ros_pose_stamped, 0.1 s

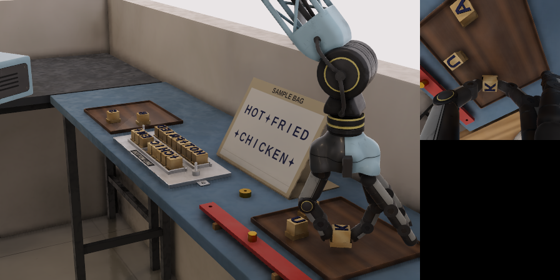R 234 -759 48, 2 -3 -100, 39 -92 4, 24, tips 0 -25 175, 30 110 168, 0 22 178, -30 109 169. Camera -701 -1039 535, 82 47 -33, 50 -87 0
pose: {position: {x: 0.2339, y: -0.7585, z: 0.0484}, orientation: {x: 0.980, y: 0.199, z: 0.005, w: 0.017}}
gripper: {position: 0.0243}
thumb: {thumb_x: 0.0000, thumb_y: -0.0251, thumb_z: 0.1753}
index: {index_x: 0.0303, index_y: 0.1103, index_z: 0.1684}
middle: {middle_x: 0.0000, middle_y: 0.0224, middle_z: 0.1776}
ring: {ring_x: -0.0303, ring_y: 0.1091, ring_z: 0.1695}

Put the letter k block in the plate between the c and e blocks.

pose: {position: {x: 0.2347, y: -0.7560, z: 0.0761}, orientation: {x: 0.980, y: 0.199, z: 0.005, w: 0.017}}
gripper: {position: 0.0095}
thumb: {thumb_x: 0.0000, thumb_y: -0.0130, thumb_z: 0.1715}
index: {index_x: 0.0303, index_y: 0.1033, index_z: 0.1724}
middle: {middle_x: 0.0000, middle_y: 0.0034, middle_z: 0.1706}
ring: {ring_x: -0.0303, ring_y: 0.1052, ring_z: 0.1721}
